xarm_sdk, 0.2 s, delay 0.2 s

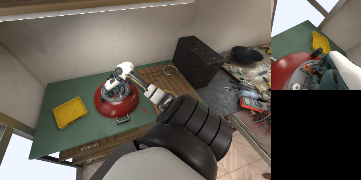R 448 -322 113, 4 5 -100, 54 84 6, 3, tips 18 33 106, 19 58 108, 6 45 64, -10 41 58, -22 41 53. Base. Head -51 51. Camera 39 -64 732, 40 -49 -78, -78 -63 0
arm.set_servo_cartesian([448.4, -322.5, 113.1, 176.5, 0.3, 147.4])
arm.set_gripper_position(27)
arm.move_thumb(17.9, 33.3, 106.4)
arm.move_index(18.6, 57.7, 108.4)
arm.move_middle(6.2, 44.8, 64.3)
arm.move_ring(-10.0, 41.1, 58.2)
arm.move_little(-21.8, 40.7, 52.7)
base.move(0.0, 0.0, 0.0)
head.move(-51.0, 50.9)

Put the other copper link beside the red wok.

arm.set_servo_cartesian([448.5, -319.3, 155.4, 176.6, 0.3, 147.4])
arm.set_gripper_position(3)
arm.move_thumb(18.5, 36.1, 104.4)
arm.move_index(19.3, 53.1, 106.2)
arm.move_middle(6.2, 44.8, 64.2)
arm.move_ring(-10.0, 42.0, 57.3)
arm.move_little(-21.5, 40.7, 52.5)
